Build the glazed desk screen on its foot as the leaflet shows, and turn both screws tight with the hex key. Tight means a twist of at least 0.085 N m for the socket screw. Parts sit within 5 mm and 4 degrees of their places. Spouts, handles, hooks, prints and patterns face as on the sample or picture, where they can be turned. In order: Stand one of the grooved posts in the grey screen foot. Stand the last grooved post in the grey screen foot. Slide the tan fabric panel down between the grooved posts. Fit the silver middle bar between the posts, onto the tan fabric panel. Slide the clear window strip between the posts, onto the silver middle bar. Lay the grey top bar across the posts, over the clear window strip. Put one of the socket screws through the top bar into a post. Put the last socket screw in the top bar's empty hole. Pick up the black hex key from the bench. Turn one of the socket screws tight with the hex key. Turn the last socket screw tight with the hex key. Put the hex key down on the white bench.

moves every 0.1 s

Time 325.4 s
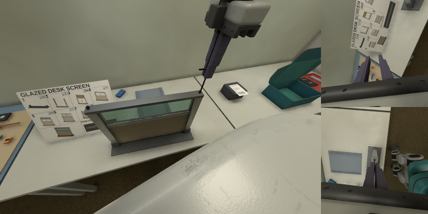C550 R537552327499600501517501401004e605489292 L373560272481575563553562442027e384533158 E472550

R500498501500458500500e503512510
R500499500500449500500
R500500500501447500500
R500500500501447500500
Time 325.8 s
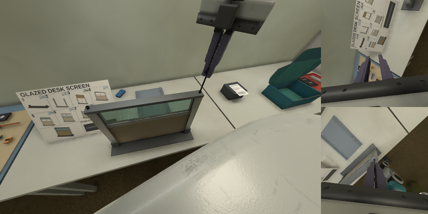C550 R537552327498600501584502445004e606494296 L373560272481575563553562442027e383533158 E472550

R500500500500447500500e502512510
R500500500500447500500
R499500500500447500500
R500500500501447500500e500509507
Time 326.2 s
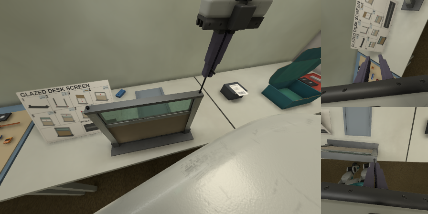C550 R537552327498600500597502523004e607499300 L373560272481575563553562442027e383533158 E472550

R500500500501447500500
R500501500500447500500
R499500500500447500500e499508507
R500500500500447500500
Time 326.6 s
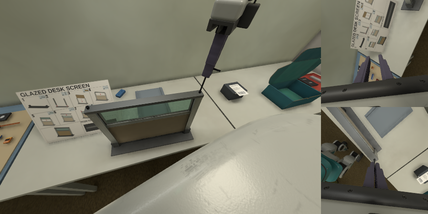C550 R537552327498600500550501587004e607502303 L373560272481575563553562442027e383533158 E472550

R500500500500447500500
R500500500501447500500
R500500500501447500500
R500500500500447500500e499507506
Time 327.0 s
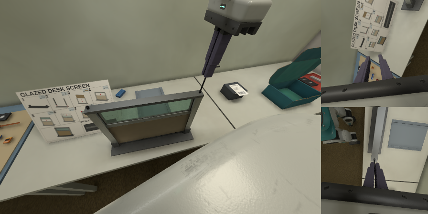C550 R537552327498600500471500596004e607504305 L373560272481575563553562442027e383533158 E472550

R500500500500447500500
R500500500500447500500
R500500499501447500500
R500500499501447500500e498506505
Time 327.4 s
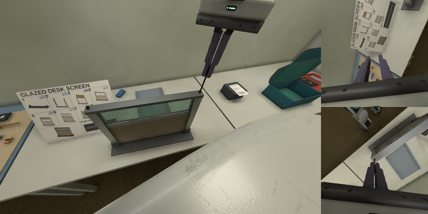C550 R537552327499600500416499554004e606507306 L373560272481575563553562442027e383533158 E472550

R500500500500447499500
R500500501500447499500
R500500500501447500500
R500500499501447500500
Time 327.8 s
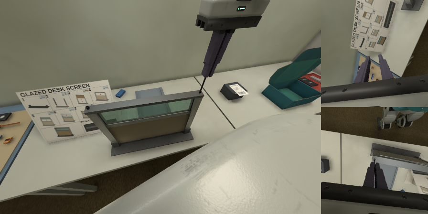C550 R537552327499600500406499466004e606509308 L373560272481575563553562442027e383533158 E472550

R500501500500450500500e499506504
R500505500500469500500
R500508500500492500500
R500505500500514500500
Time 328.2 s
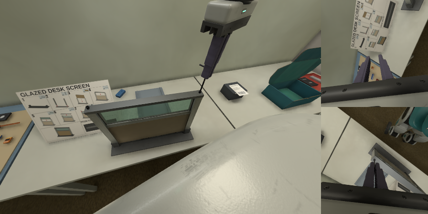C550 R537553327499600501425500434004e606511309 L373560272481575563553562442027e383533158 E472550

R500505500499531500500
R500503500499544500500
R500503500499552500500e501499499
R501503500499555500500
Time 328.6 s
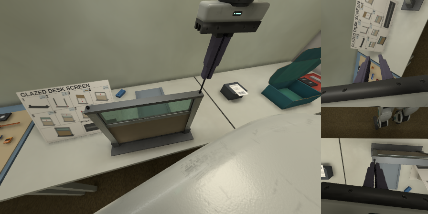C550 R537553327499600500401499489004e606509308 L373560272481575563553562442027e383533158 E472550

R501503500499555500500
R500503500499555500500
R500503500499556500500e500497498
R500503500499556500500
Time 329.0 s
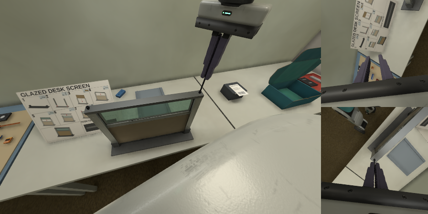C550 R537554327499600500433499574004e607508307 L373561272481575563553562442027e383533158 E472550

R500503500499556500500
R500503500499556500500e502498497
R500503500499555500500
R500503500499555501500
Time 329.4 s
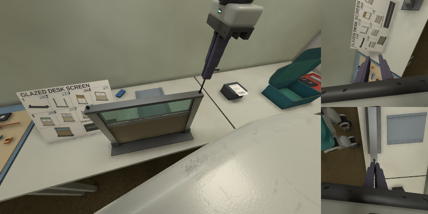C550 R537553327499600500499500600004e607505305 L373560272481575563553562442027e383533158 E472550

R500503500499556501500
R500503500499556500500e501497497
R500503500499556500500
R500503500499555500500
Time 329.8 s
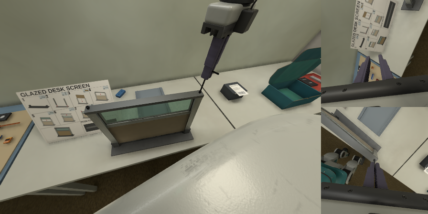C550 R537553327498600500580501559004e607503303 L373560272481575563553562442027e383533158 E472550

R500503500500555500500
R500503500500556500500e500494495
R500503500499556500500
R500503500499556500500
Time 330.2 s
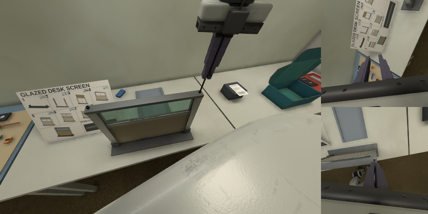C550 R537553327499600501598501480004e607500301 L373560272481575563553562442027e383533158 E472550

R500503500500556500500e500492494
R500503500500555500500
R501503500499555500500
R501503500499556500500e498490491
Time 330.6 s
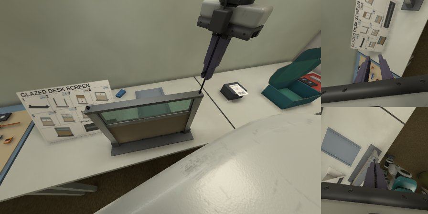C550 R537554327499600501551501414004e606495297 L373561272481575563553562442027e384533158 E472550

R500503500500552500500
R500503500500533500500
hold
hold
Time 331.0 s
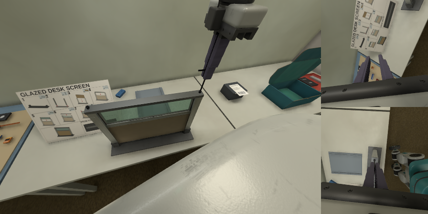C550 R537553327499600501515501401004e606492294 L373560272481575563553562442027e383533158 E472550

hold
R501499501
R501495500499497500500
R500495500500481500500
R500497500501463500500
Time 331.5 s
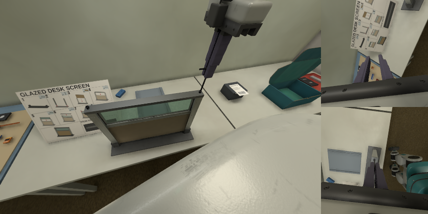C550 R537552327499600501527501404004e606492295 L373560272481575563553562442027e383533158 E472550

R500499501501455500500e503511510
R500500501500454500500
R500501500500453500500
R500500500501453500500e501510507
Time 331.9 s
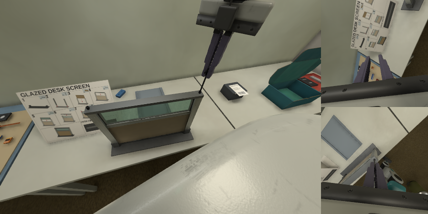C550 R537552327498600501583502444004e607497298 L373561272481575563553562442027e383533158 E472550

R500500500501453500500
R500500500500454500500
R499500500500454500500e500508507
R500500500500453500500
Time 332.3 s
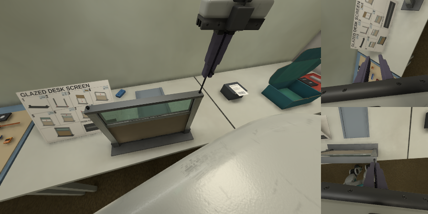C550 R537552327498600500599502512004e607500301 L373560272481575563553562442027e383533158 E472550

R500500500500453500500
R500500500501457500500
R500500500501473500500
hold
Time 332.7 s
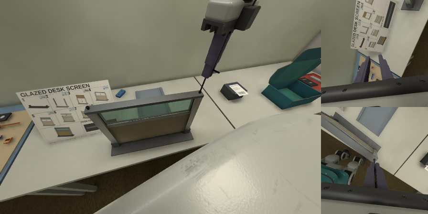C550 R537552327498600501575501566004e607502303 L373561272481575563553562442027e383533158 E472550

hold
hold
R500505500
R500508500500502500500
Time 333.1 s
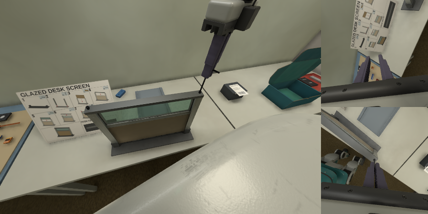C550 R537553327498600501575501566004e607503303 L373561272481575563553562442027e383533158 E472550

R500506500500515500500e501503501
R500503500499531500500e501500499
R500503500499542500500
R500503500499549500500
